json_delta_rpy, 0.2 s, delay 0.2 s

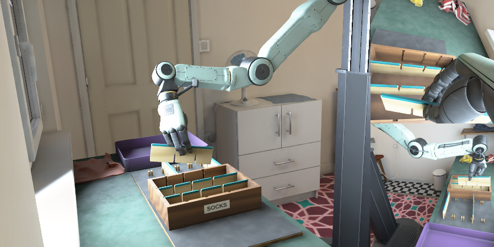R 696 70 173, -28 -9 -96, 40 89 -20, 0, tips 19 47 148, 30 63 150, 8 69 149, -14 51 67. Base. Camera 1030 1131 525, -29 -93 -23, -95 32 -7

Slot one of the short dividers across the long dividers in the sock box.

{"arm": {"position": {"x": 1.4, "y": 9.6, "z": -0.1}, "rotation": {"roll": 4.2, "pitch": -1.2, "yaw": -6.8}}}
